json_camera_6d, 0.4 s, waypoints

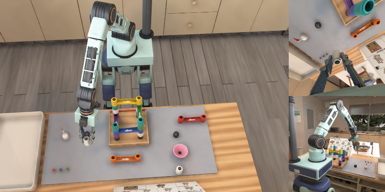R -280 213 1457, -11 80 60, 97 22 -12, 31. Base. Camera 1541, 1 -55 -83
{"arm": {"position": [-0.280, 0.213, 1.457], "rotation": [0.227, -0.563, 0.794, 0.967, 0.225, -0.117], "gripper": 0.031}, "base": [0.000, 0.000, 0.000]}

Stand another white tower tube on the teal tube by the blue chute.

{"arm": {"position": [-0.199, 0.150, 1.461], "rotation": [0.222, -0.571, 0.791, 0.970, 0.214, -0.118], "gripper": 0.000}, "base": [0.000, 0.000, 0.000]}
